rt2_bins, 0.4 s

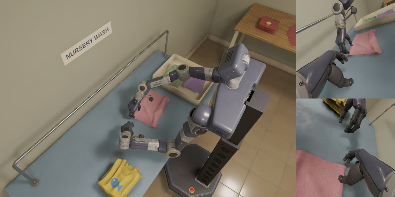R 557 128 856, -1 -9 -100, 9 99 -9, 52, tips 15 14 124, 24 80 125, 6 80 125, -10 40 66, -22 39 59. L 474 288 893, 3 -31 -95, -64 73 -25, 62, tips 15 -8 124, 24 -85 126, 6 -85 125, -10 -40 66, -21 -39 59. Base. Camera -5 851 2218, 33 -52 -79, -83 -56 3

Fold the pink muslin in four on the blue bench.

0 128 129 127 128 128 128 117 128 128 128 128 128 128 128 128 128 128 128 128 128 128 128 128 128 127 128 128 128 90 128 128 128 128 128 128 128 128 128 128 128 128 128 128 128 128 128 128
